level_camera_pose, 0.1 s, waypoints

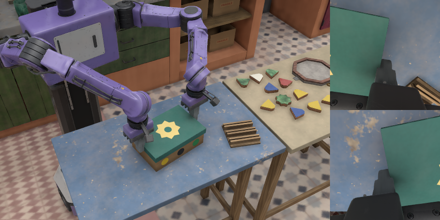R -98 934 807, -1 100 0, 79 1 61, 0. L 103 935 963, 0 100 1, 79 0 61, 0. Base. Camera 1010, -1 68 73, 100 1 0
R475734452499600500579501561000 L526734491500600501579500561000 B500500500

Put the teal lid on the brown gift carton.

R476735453500600500579500561000 L525735490500600499579501561000
